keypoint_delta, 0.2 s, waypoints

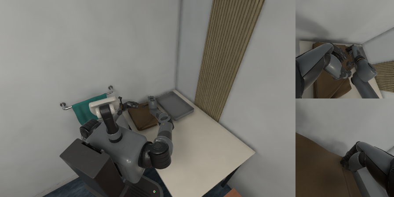R -48 982 1094, -2 92 39, -7 -39 92, 0, tips 15 45 122, 24 49 124, 6 50 124, -13 47 121. L -162 843 914, 96 29 3, 16 -44 -88, 40, tips 17 -19 124, 26 -75 125, 6 -75 125, -15 -75 121. Base. Camera 1034, -5 64 76, 100 8 0

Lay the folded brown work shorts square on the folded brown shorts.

R496501505501498503501498503t508530483i498478489m500490495r500500500 L500500500499503505501499497t500500500i500500500m500500500r500500500 B500500500
